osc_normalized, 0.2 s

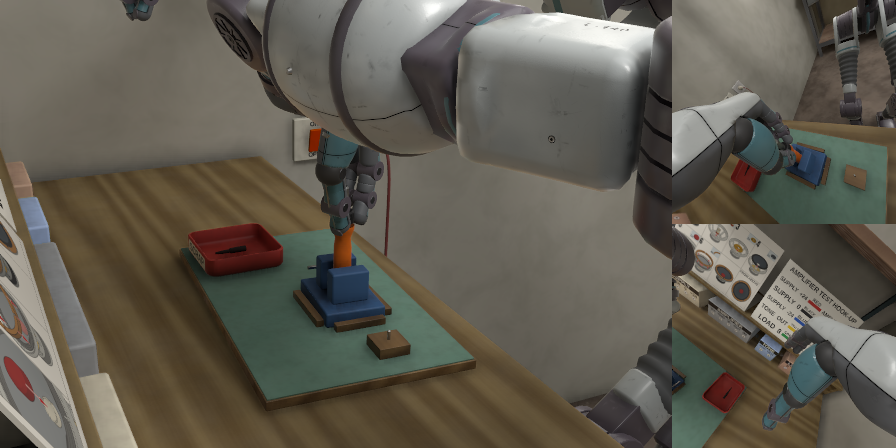R 536 -450 315, 0 0 -100, 100 0 0, 119, tips 21 -14 152, 30 130 154, 6 130 155. L 490 -203 125, 0 -1 -100, 84 54 -1, 12, tips 27 -42 153, 34 -75 155, 8 -74 154. Camera 963 510 451, -51 -78 -37, -84 54 2

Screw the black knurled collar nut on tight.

[0.000, 0.000, 0.000, 0.000, 0.000, 0.000, -1.00, 0.000, 0.000, 0.000, 0.000, 0.000, 0.000, 0.000, 0.000, 0.000, 0.001, 0.003, 0.000, -0.021, 0.000, 0.144, 0.80, 0.009, 0.038, 0.012, 0.006, -0.014, 0.006, -0.001, -0.018, 0.006]
